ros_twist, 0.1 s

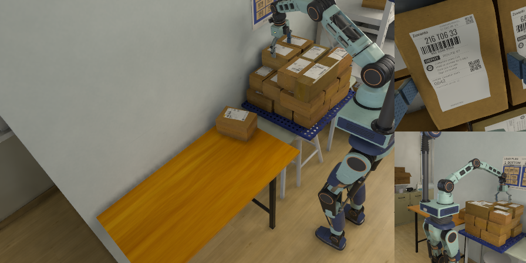R 649 -207 1029, 0 -14 -99, -1 -99 14, 138. Base. Camera -329 1184 2027, 60 -41 -68, -67 -72 -16

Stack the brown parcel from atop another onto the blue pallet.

twist: {linear: {x: 0.002, y: 0.010, z: 0.053}, angular: {x: 0.00, y: 0.00, z: 0.00}}
gripper: {position: 0.138}
cmd_vel: {linear: {x: 0.000, y: 0.000}, angular: {z: 0.00}}
